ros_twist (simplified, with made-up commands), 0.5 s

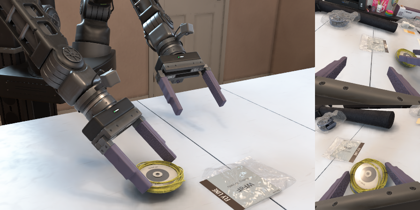R 555 -600 38, 75 -13 -64, -17 -98 0, 94. L 594 -371 85, 57 -61 -56, -73 -68 0, 110. Camera 708 -1130 388, -26 89 -37, 96 28 1

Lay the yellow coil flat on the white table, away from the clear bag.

right_twist: {linear: {x: -0.010, y: 0.007, z: 0.022}, angular: {x: 0.00, y: 0.00, z: 0.00}}
right_gripper: {position: 0.093}
left_twist: {linear: {x: 0.000, y: 0.000, z: 0.000}, angular: {x: 0.00, y: 0.00, z: 0.00}}
left_gripper: {position: 0.110}
